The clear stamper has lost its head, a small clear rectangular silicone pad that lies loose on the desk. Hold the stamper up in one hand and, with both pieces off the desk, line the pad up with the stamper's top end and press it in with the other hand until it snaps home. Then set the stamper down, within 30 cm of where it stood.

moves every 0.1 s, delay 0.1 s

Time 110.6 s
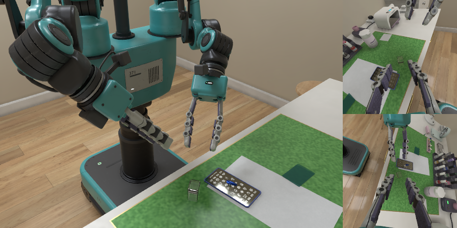C532 R490584366559577524563475427035e437478435 L514601386481565426403500525047e511484489

hold
hold
hold
hold
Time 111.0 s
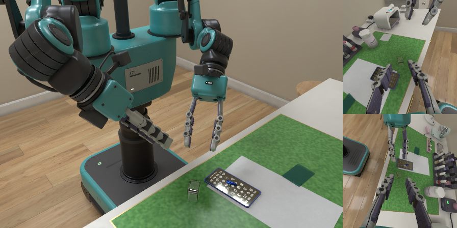C532 R490584366559577524563475427035e437478435 L514601386481565426403500525047e511484489

done
